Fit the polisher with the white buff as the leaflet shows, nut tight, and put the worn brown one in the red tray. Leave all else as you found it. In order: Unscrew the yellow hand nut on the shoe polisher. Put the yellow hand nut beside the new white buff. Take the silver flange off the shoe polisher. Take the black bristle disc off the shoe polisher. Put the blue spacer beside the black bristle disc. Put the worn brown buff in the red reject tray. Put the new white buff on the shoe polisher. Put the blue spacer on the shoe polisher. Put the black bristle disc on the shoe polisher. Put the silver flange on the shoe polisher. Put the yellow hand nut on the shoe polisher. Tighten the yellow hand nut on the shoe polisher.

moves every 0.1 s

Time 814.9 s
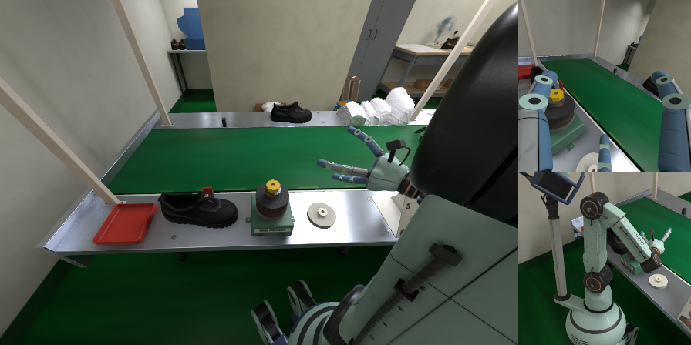C545 R552578339432517572573529562142t500418647i571541647m429541647e535511264

hold
B500501498
B499505494
B498511487
B497516481
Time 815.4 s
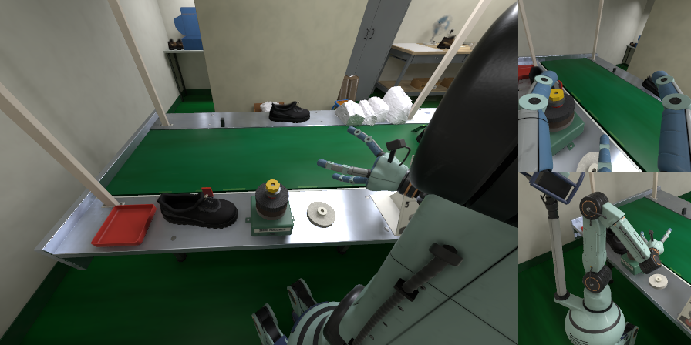C545 R552578339432517572573529562142t500418647i571541647m429541647e535512264

B496520475
B495525470
B495529465
B495532461
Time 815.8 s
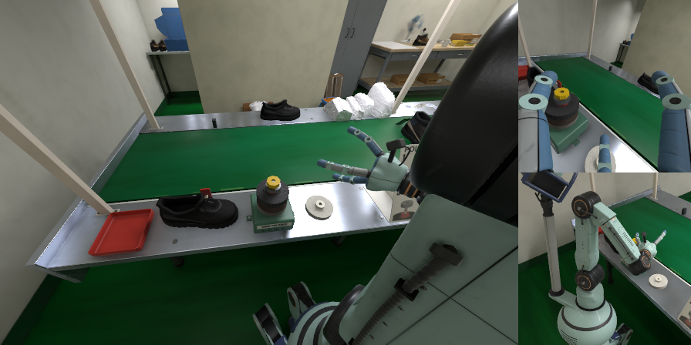C545 R552578339432517572573529562142t500418647i571541647m429541647e535512265

B494534458
B494535456
B494537455
B494537454
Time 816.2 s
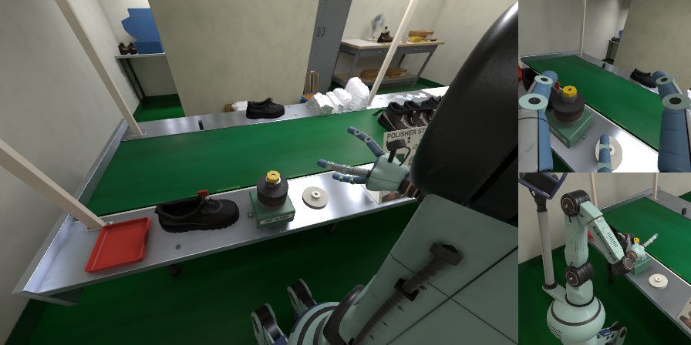C545 R552578339432517572573529562142t500418647i571541647m429541647e535512265

B494536455
B494535457
B494533460
B495531462
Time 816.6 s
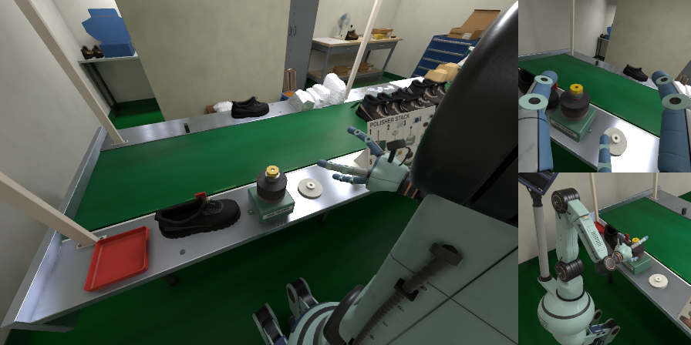C545 R552578339432517572573529562142t500418647i571541647m429541647e536511265

B495527467
B496523471
B497518477
B498513484
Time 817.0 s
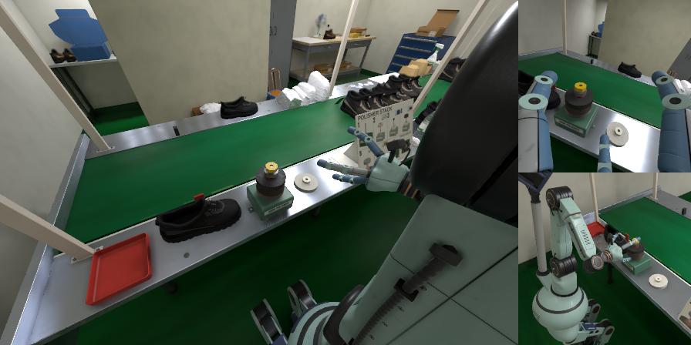C545 R552578339432517572573529562142t500418647i571541647m429541647e536511265

B498508490
hold
hold
hold
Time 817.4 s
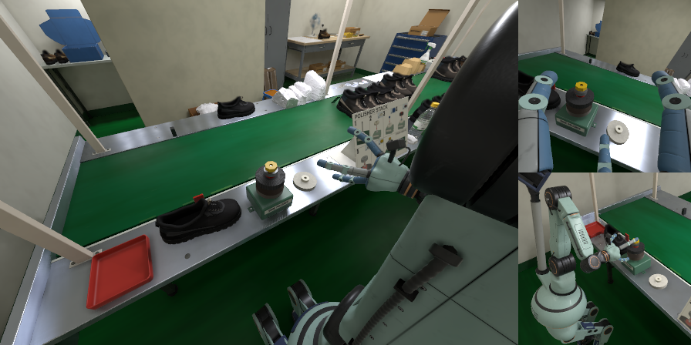C545 R552578339432517572573529562142t500418647i571541647m429541647e535511265

hold
hold
hold
hold
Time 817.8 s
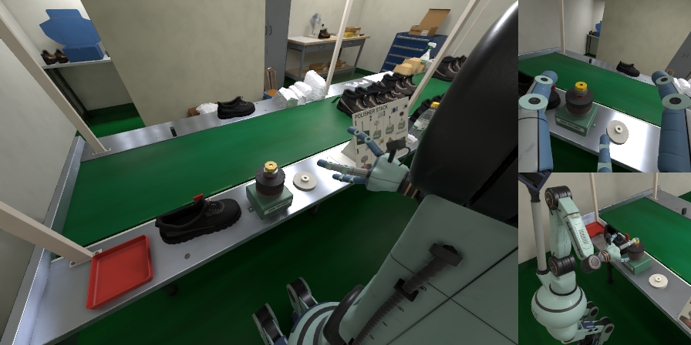C545 R552578339432517572573529562142t500418647i571541647m429541647e535511264

R497501501497498501500t500512500i490494500m510494500
R494502502493495501500
R491504503490493502500t500511500i491495500m509495500
R489505503487491502500t500507499i491495499m509495499
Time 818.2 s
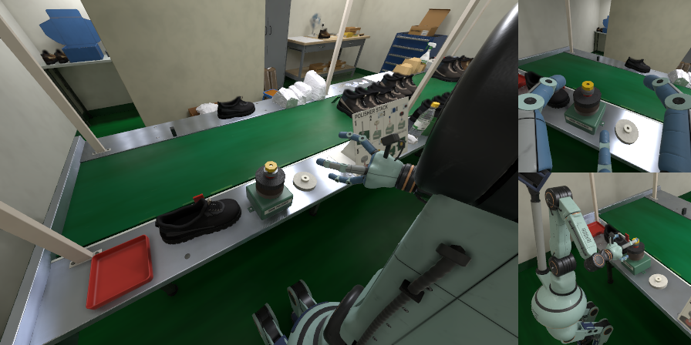C545 R549579340427524564567538564123t500431647i560535647m440535647e536511265

R488505503485490501500t500506500i491495500m509495500
R488505503485491501500t500505500i491495500m509495500
R488506503485491500500t500506500i490494500m510494500
R488506503484491499500t500507500i490494500m510494500
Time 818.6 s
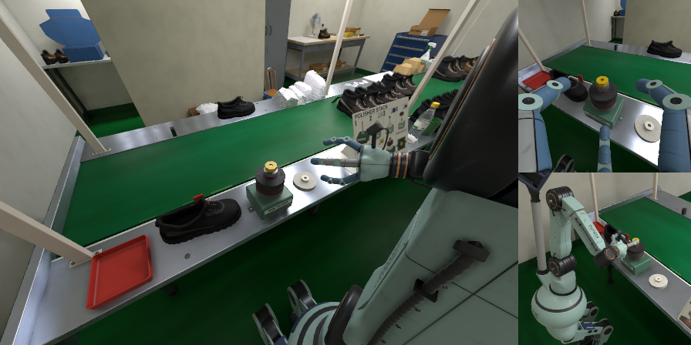C545 R544582340419536545558553562100t500438647i549528647m451528647e538512267

R488506503484492498500t500508500i490494500m510494500
R488505503485492497500t500508500i490494500m510494500
R488505503485492496500t500508500i491495500m509495500
R489506503484493496500t500508500i496498500m504498500
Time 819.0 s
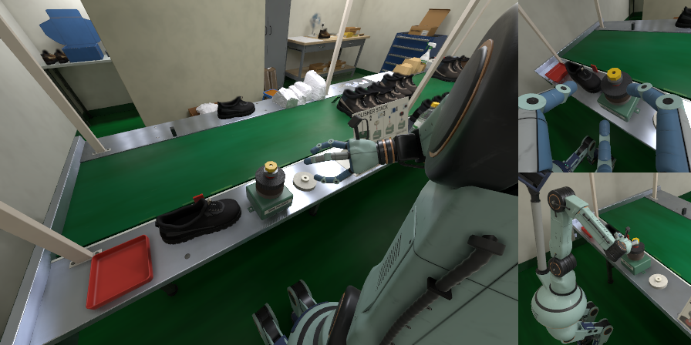C545 R539585341416549525554564555077t500448647i538522647m462522647e540512269

R489506503485494494500t500508500i497498500m503498500
R489505503485494493500t500502500
R488505503485495492500t500508499i486492497m514492497
R488506504486495491500t500505500i499500500m501500500
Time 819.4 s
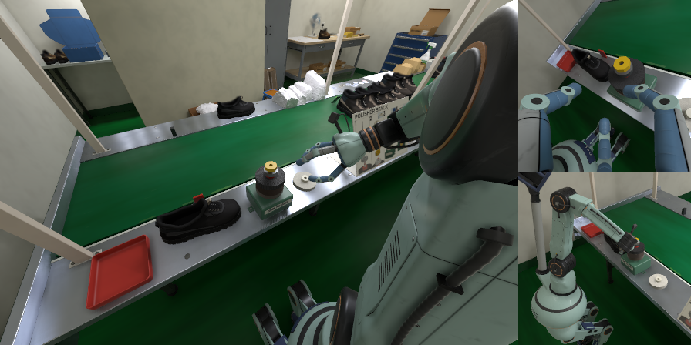C545 R534588342420560508557569545068t500454647i534520647m466520647e541512272

R489505504487495490500t500505500m499501500
R489505505487496488500t500502500
R488505505488497487500
R488505506490498487500
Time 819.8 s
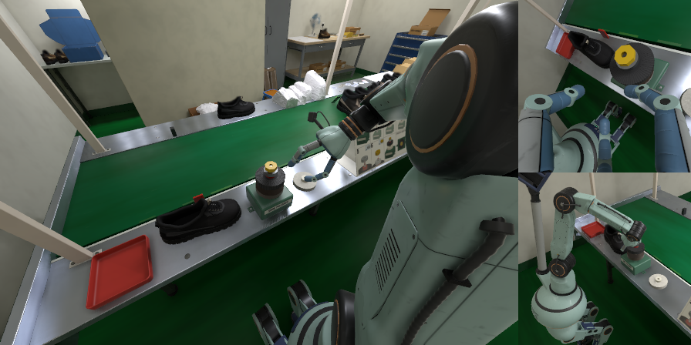C545 R529591343434574488567565535065t500459646i535521647m465520647e541513275

R488505506491498485500
R488504507492499484500
R487503508494500484500
R486504509496500483500
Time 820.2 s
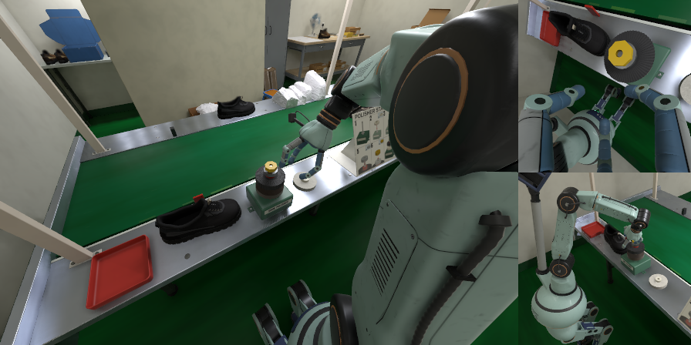C545 R525593346452585479580553530066t500459646i535521647m465520647e540514278

R485503510498501483500
R485502511500502483500
R484501511503503483500
R483501512505503484500
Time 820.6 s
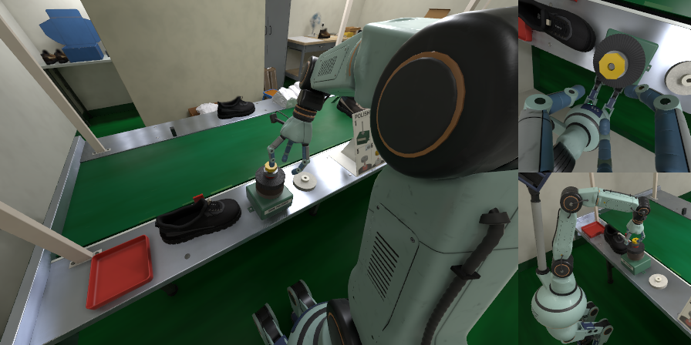C545 R519594351478596481592527527066t500459646i535521647m465520647e538515279

R482500513507504485500
R481499514509505486500
R481498512510505489500
R484498509509504492500
